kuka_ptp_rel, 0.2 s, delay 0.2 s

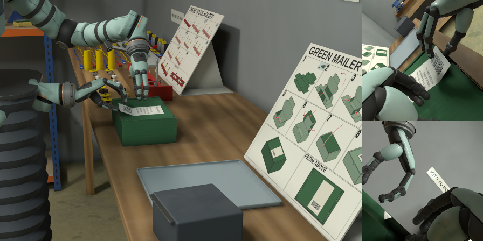R joints -11 5 -52 109 -74 -61 99, 360 -24 89, 80 -3 -60, 60 -6 80, 15, tips 13 24 105, 18 52 105, 3 52 105. L joints 38 34 -40 101 93 -81 -8, 417 57 89, 1 -4 -100, -14 99 -4, 31, tips 13 -17 105, 18 -60 106, 4 -61 105. Torso joints 349. Base. Camera 284 -1376 446, 16 94 -29, 99 -17 0

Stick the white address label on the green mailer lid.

R: PTP_REL {A1 0.31, A2 0.22, A3 -0.28, A4 -0.04, A5 0.40, A6 -0.54, A7 0.20}
R: GRIP(6.7)
R: SET_index({index_x 0.0, index_y -3.7, index_z 0.1})
R: SET_middle({middle_x 0.0, middle_y -3.3, middle_z 0.1})
L: PTP_REL {A1 -0.65, A2 -0.23, A3 0.02, A4 -0.67, A5 -0.49, A6 0.58, A7 -0.99}
L: GRIP(30.8)
